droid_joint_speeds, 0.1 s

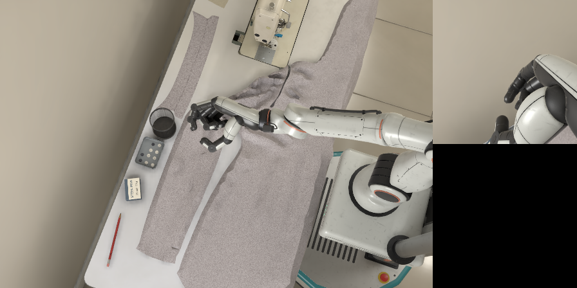R joints 6 -9 141 -29 -34 107, 629 74 291, 56 70 -44, 80 -60 7, 14, tips 24 41 155, 25 91 157, 9 62 105, -14 57 94, -30 56 85. Torso joints 441. Camera 434 474 1716, 9 -27 -96, -95 -32 0

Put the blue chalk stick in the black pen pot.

[0.37, 0.16, 0.00, -0.15, 0.11, 0.01, 0.89, -0.001, 0.011, 0.008, -0.008, 0.049, 0.019, 0.000, 0.000, 0.020, 0.000, 0.000, 0.010, 0.000, 0.000, 0.000, 0.000]
